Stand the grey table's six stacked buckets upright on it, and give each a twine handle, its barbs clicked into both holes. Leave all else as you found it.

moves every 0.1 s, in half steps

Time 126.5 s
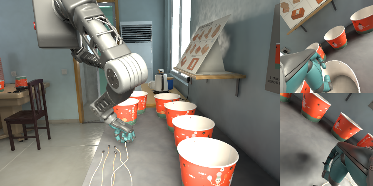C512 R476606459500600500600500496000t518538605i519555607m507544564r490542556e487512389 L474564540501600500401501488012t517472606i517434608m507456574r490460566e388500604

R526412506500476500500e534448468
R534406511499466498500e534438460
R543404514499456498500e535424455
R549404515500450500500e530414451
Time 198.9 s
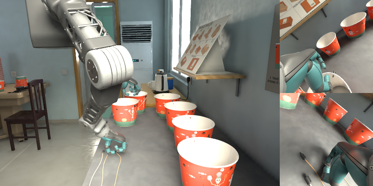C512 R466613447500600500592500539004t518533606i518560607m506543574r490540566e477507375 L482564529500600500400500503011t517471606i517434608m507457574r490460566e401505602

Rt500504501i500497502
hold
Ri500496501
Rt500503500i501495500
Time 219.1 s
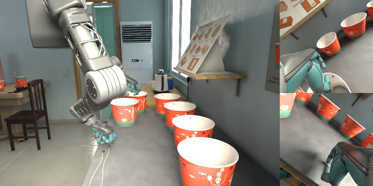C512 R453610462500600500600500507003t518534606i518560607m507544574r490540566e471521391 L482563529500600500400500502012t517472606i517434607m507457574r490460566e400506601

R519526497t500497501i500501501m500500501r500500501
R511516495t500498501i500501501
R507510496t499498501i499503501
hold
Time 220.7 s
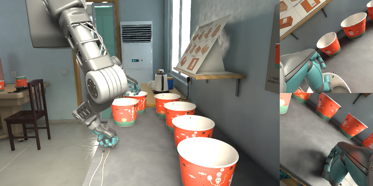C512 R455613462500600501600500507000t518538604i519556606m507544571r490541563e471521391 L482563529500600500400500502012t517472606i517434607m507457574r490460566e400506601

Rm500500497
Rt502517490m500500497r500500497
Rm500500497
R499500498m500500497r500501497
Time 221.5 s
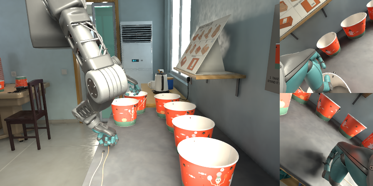C512 R455611461500600500600500507000t518539605i519555607m507544564r490542557e471520390 L482563529500600500400500502012t517472606i517434608m507457574r490460566e400506601

R508470502
R516456502500496500500e523480487
R524436503500492500500e533470480
R539420505500484500500e540456473
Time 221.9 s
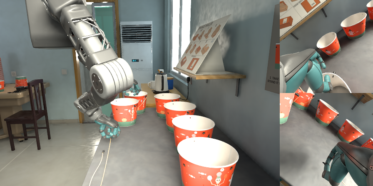C512 R459599462499600500599501512000t518539605i519555607m507545563r490543556e476516387 L482563529500600500400500502012t517472606i517434607m507457574r490460566e400506601

R558412507499478498500e547442466
R572410509499472498500e551430461
R583412512500466500500e550418456 L500500500
R588414513500462500500e545410455
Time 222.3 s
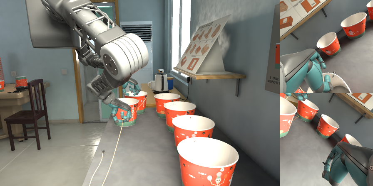C512 R476580464500600500594500534000t518539605i519555607m507545563r490543556e486501379 L482563529500600500400500502012t517472606i517434607m507457574r490460566e400506601

R591414513500462500500e535406455
R587416518500462500500e527410462
R582420524500462500500e524418474
R570426539500462500500e527432494
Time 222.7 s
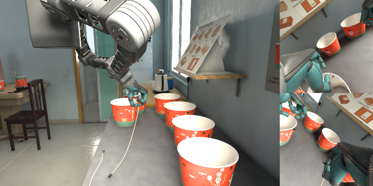C512 R494562469500600500580500560000t518539605i519555607m507545563r490543556e493482371 L482563529500600500400500502012t517472606i517434607m507457574r490460566e400506601

R555432560500464500500e535450520
R543440575500464500500e544458540 L500504493500502500500
R537444583500466500500e548460552 L500512476500504500500
R534448583500468500500i504482487e544462562 L504524449500510500500
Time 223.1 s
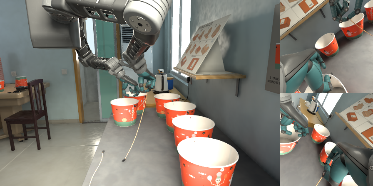C512 R503550485500600499562501579000t518539605i519555607m507545563r490543556e502472379 L482565525500600500400500505012t517472606i517434608m507457574r490460566e401508600

R532454582501472502500e540464562 L506538423500516500500
R532466580503478501500e534472564 L508550405500522500500
R530476576502484499500 L511554398500524500500
R529482575500488500500 L511554398500526500500
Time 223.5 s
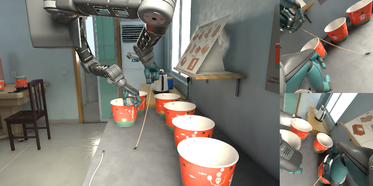C512 R510543500500600500549500587000t518539605i519555607m507545563r490543556e510466393 L484575507500600500402500519012t517472606i517434608m507457574r490460566e408519588

R529484575500490500500 L508554398500526500500
R527490571500492500500 L510554401500524500500
R524498564502494499500 L514556406499520498500e540526434
R523508555 L516552427499514498500
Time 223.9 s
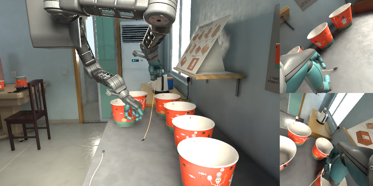C512 R516542517500600500543500590000t518539605i519555607m507545563r490543556e513464408 L487588484500600500407500537012t517472606i517434607m507457574r490460566e417526573

R519518545 L515540454
R512520535500500500500t503516490i504482486e502506539 L509526477498502501500
R508516523 L504512492
R506508513 L503502501
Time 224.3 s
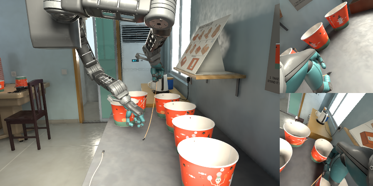C512 R519545524500600500543500590000t518538605i519555607m507545563r490543556e514466416 L489593479500600500408500539012t517472606i517434607m507457574r490460566e420528566

hold
R500502500
hold
hold
hold
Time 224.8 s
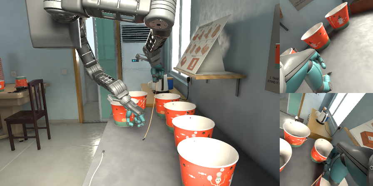C512 R519546524500600500543500590000t518538605i519555607m507545563r490543556e514466417 L489593479500600500408500539012t517472606i517434608m507457574r490460566e420528566

hold
hold
L503508508
L510518518500502500500
L518528526
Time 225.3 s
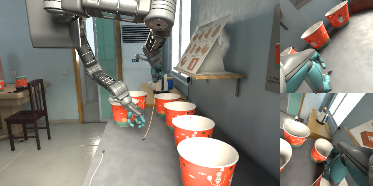C512 R519546524500600500543500590000t518538605i519555607m507545563r490543556e514466417 L490595481500600500408500539012t517472606i517434607m507457574r490460566e420528567

L523536528502504499500
L522534521
Rt502516491 L516524513
L509512506
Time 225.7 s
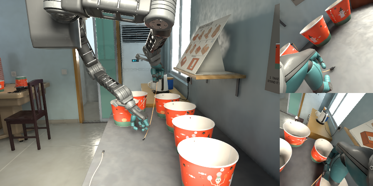C512 R519546524500600500543500590000t518538605i519555607m507545563r490543556e514466417 L494602486500600501409500541012t517472606i517434607m507457574r490460566e422527568

hold
hold
hold
L502510489500506500500t500498500i500502500
L505522479500514500500t501491497i501508497m500500498r500500498
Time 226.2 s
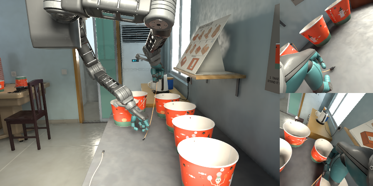C512 R519546524500600500543500590000t518538605i519555607m507545563r490543556e514466417 L495603485500600501409500543011t517472606i517434608m507457574r490460566e422527567

L516532477498516501500t500497499i500503499m499500500r500499500
L525540480498512501500t501490496i501509496m500500498r500499498
L524536489500508500500t500502501i500501501m500500501r500500501
L517524496t501495498i501507498m500500499r500500499
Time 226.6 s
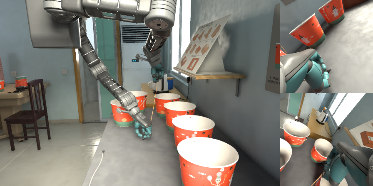C512 R519546524500600500543500590000t518538605i519555607m507545563r490543556e514466417 L499610481500600500414500551000t518464604i519442605m507457572r490459564e428527561

L511516502t500503502i500499502m500500502r500501501
L508510502t499503502i499496502r500500501e508498494
L504506499i499494503e506498498
Lr500500501e503498501
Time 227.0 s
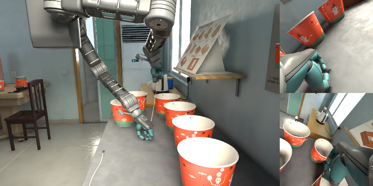C512 R519546524500600500543500590000t518538605i519555607m507545563r490543556e514466417 L501612481500600500414500551003t517467606i518440606m507457574r490460566e430527560

Lt500501501
Rt502516492i504482485 Li499497502
Lt500496501i500503502
Li500504501
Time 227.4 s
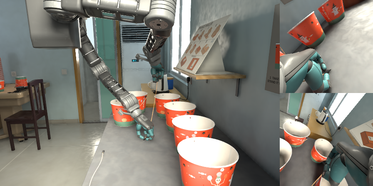C512 R519546524500600500543500590000t518538605i519555607m507545563r490543556e514466417 L501612481500600500414500551004t517467606i518440607m507457574r490460566e430527560

Lt500496500i500504501
Li500505500
Lt500503499i500501500
Lt501495496i501507496m500500498r500500499
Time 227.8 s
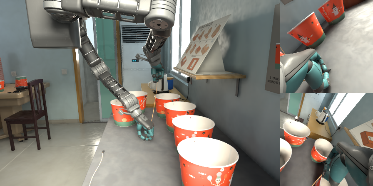C512 R519546524500600500543500590000t518539605i519555607m507545563r490543556e514466417 L501612481500600500414500551000t517464607i518443608m507457574r490460566e430527560

Lt502486491i503513491m500500497r500500497
Lt503481488i504517488m500500497
Lm500500497r500500497
Lt502482490i504518488m500500497r500500497
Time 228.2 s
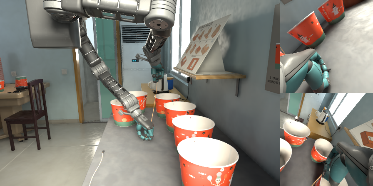C512 R519546524500600500543500590000t518539605i519555607m507545563r490543556e514466417 L501612481500600500414500551000t518462604i519445607m507457571r490460563e430527560

Lm500500497
Lt502483490m500500497r500500497
L497502502m500500497
L497500502m500500497r500499497
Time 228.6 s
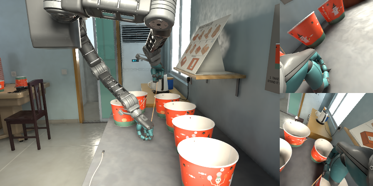C512 R519546524500600500543500590000t518539605i519555607m507545563r490543556e514466417 L501612481500600500414500551000t518462605i519445607m507457567r490460559e430527560

L498498501
L500490500m500499498r500499498
L500480500
L494464502
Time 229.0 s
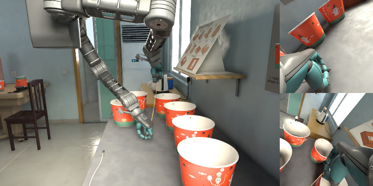C512 R519546524500600500543500590000t518539605i519555607m507545563r490543556e514466417 L501610481500600500414500551000t518462605i519445607m507456564r490459557e430526561

R502500499 L486448507500498500500i504518487m500499498r500499499
R513504491500504500500 L484426526500490500500
R525508476500510500500 L484408547500482500500e471484561
R526516449500524500500 L496412575500470500500e467480566
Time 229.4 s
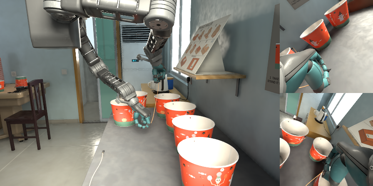C512 R521546523500600500545500589000t518539605i519555607m507545563r490543556e514467414 L498597485500600500412500547000t518462605i519445607m507455562r490458556e425524571

R519524422500540500500 L508424598500458500500e463482559
R509530402501550502500i504482484 L512430608500452500500e461482553
R500530396500554500500 L515430611500448500500e466480547
R498528397500556500500 L515426611501448502500
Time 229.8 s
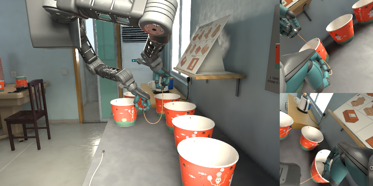C512 R524552502500600500574500567000t518539605i519555607m507545563r490543556e510473399 L500578509500600499401500512000t518462605i519445607m507455562r490458556e417520583

R499528399500556500500 L512424608501450502500
R500530396498552501500e472518441 L512428608500456500500
R497530399498546501500e473510446 L516438605500462500500
R496524418497530499500t503515493 L516456588503474501500
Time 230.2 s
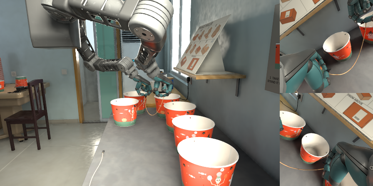C512 R524558480500600501594500534000t518539605i519555607m507545563r490543556e504477385 L502563532500600499402500479000t518462605i519445607m507455562r490458556e412514592

R494516441497516499500 L512474560503486501500
R496508469 L509488530
hold
hold
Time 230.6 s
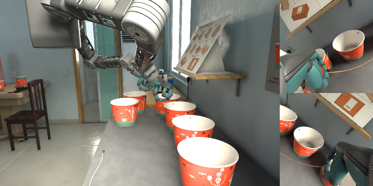C512 R523560472500600500596500527000t519538605i519555607m507545563r490543556e501478380 L504559540500600500404500473000t518462605i519445607m507455562r490458556e411512595

hold
hold
hold
R500500500 B500500499
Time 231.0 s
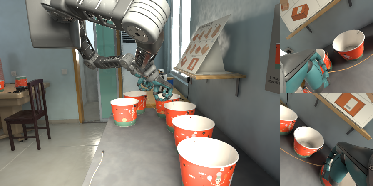C512 R523560472500600500596500527000t519538605i519555607m507545563r490543556e501478380 L504559540500600500404500473000t518462605i519445607m507455562r490458556e412512595

B500500490
B500500474
B500500458
Lt502483490i504518486r500499500 B500500445
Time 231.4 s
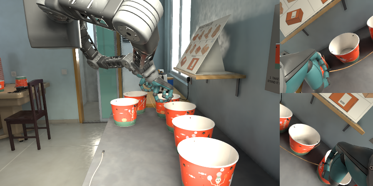C512 R522560464500600500598500521000t519538605i519555607m507545563r490543556e494478374 L509559533500600500402500480000t518462605i519445607m507455562r490458556e420512594

B500500437
B500500433
B500500435
B500500442
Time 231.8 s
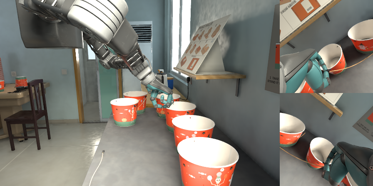C512 R517560441500600500600500501000t519538605i519555607m507545563r490543556e472478359 L518559512500600500400500499000t518462605i519445607m507455562r490457556e443512590

B500500454
B500500468
B500500485
Rt502515493i505482483
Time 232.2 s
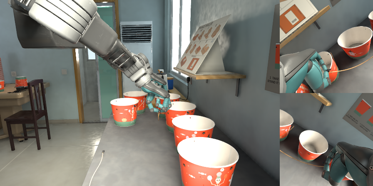C512 R513560430500600500600500491000t519538605i519555607m507545563r490543556e460478352 L521560501500600500400500510000t518462605i519445607m507455562r490457556e454512585

hold
hold
hold
hold
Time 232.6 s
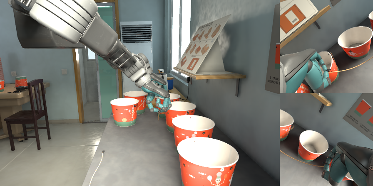C512 R513560431500600500600500491000t519538605i519555607m507545563r490543556e460478353 L521559501500600500400500509000t518462605i519445607m507455562r490457556e454512585

hold
hold
hold
hold
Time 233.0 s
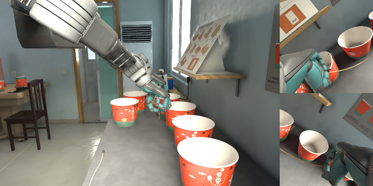C512 R513560431500600500600500491000t519538605i519555607m507545563r490543556e460478353 L521559501500600500400500510000t518462605i519445607m507455562r490457556e454512585

hold
R506508494502500492500 L508508483496502493500
R514520488505502482500 L517520462490504485500
R523534477510504472500 L529534432485506474500
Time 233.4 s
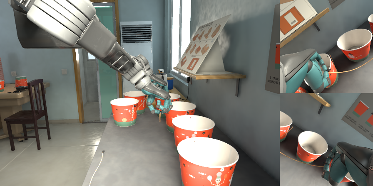C512 R515562430506600501599494490000t519538605i519555607m507545563r490543556e458479352 L523561497505600497401506511000t518462605i519445607m507455562r490457556e454514583

R537542473513506462500 L541542414479508466500t501484491i504519485
R556542479511504466500 L559542412481508469500
R577536496509502474500e514528524 L577536421487506477500e527526426
R602528508e540520541 L598524434e548512421
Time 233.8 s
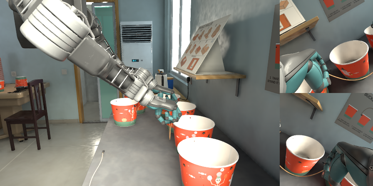C512 R525570426527596508596474487000t519538605i519555607m507545563r490543556e456487354 L533569480523596485404525514000t518462605i519445607m507455562r490457556e455521569

R611522514e549514551 L606518445497502495500e557502420
R589514514e543510546 L586512459e548496436
R560508510e530506533 L557508474e535494455
R528504505e514502517 L527504486
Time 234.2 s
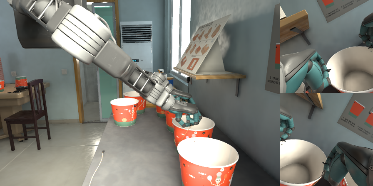C512 R546574429530595509595471486000t519538605i519555607m507545563r490543556e465489363 L553573469527595482405529514000t518462605i519445607m507455562r490457556e465521555

Re504502507
R500500500
L498502501
hold
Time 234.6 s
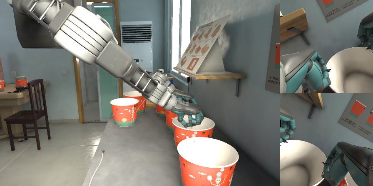C512 R548575429530595509595471486000t519538605i519555607m507545563r490543556e466489364 L555573468527595482406529514000t518462605i519445607m507455562r490457556e466521554

hold
R499500481501500497500t501514494 L505500521500496500500
R500500464501502497500 L508502540500492500500
R500506457500508500500 L509508545500490500500
